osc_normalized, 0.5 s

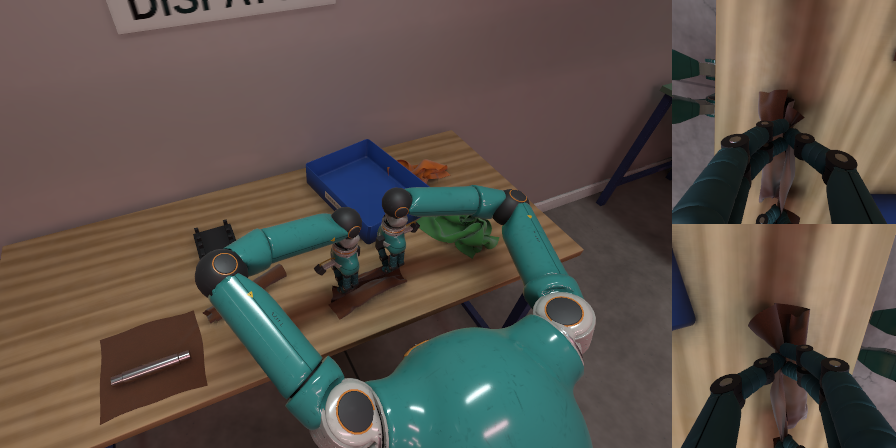R 457 -63 79, 0 0 -100, -99 -16 0, 0, tips 0 -8 146, 12 4 147, -12 4 147. L 437 78 83, 0 0 -100, 99 16 0, 0, tips 0 9 147, 12 -3 148, -12 -2 148. Base. Camera -138 345 977, 64 -27 -72, -38 -93 1

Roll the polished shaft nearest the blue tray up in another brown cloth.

[-0.025, 0.000, -0.006, -0.003, -0.031, 0.001, 1.00, 0.000, 0.000, 0.000, 0.000, 0.000, 0.000, 0.000, 0.000, 0.000, -0.025, -0.004, -0.006, 0.004, -0.013, -0.001, 1.00, 0.000, 0.000, 0.000, 0.000, 0.000, 0.000, 0.000, 0.000, 0.000, 0.000, 0.000, 0.000]
